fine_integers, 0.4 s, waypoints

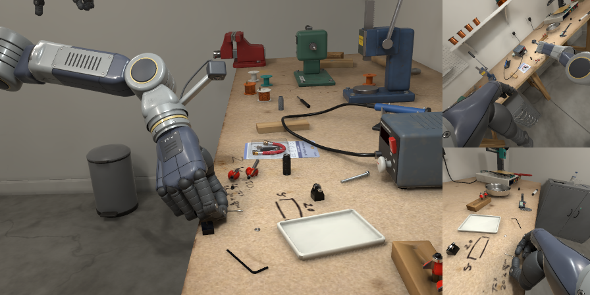R 448 -647 -2, 33 -36 -87, -71 -70 2, 0, tips 18 37 106, 19 57 108, 6 44 74, -10 40 67, -22 39 60. L 485 -80 281, -3 -9 -100, -51 86 -6, 96, tips 15 12 123, 21 -106 124, 4 -106 125, -13 -107 122, -28 -104 102. Camera 106 -1069 298, 59 73 -35, 76 -65 -7
44809,-64681,-235,26341,-10967,6721,0,1776,3660,10631,1891,5707,10785,624,4352,7445,-987,4028,6656,-2174,3916,5994,48481,-8023,28146,8246,-29804,1169,9600,1500,1195,12309,2112,-10563,12425,396,-10616,12531,-1257,-10692,12153,-2815,-10435,10223

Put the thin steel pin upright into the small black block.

44817,-64676,-435,26348,-10964,6725,0,1738,3867,10625,1888,5468,10791,633,4366,7433,-971,4042,6620,-2046,3886,5983,48485,-7991,28155,8241,-29813,1182,9600,1500,1195,12309,2112,-10563,12425,397,-10616,12531,-1257,-10692,12153,-2815,-10435,10223
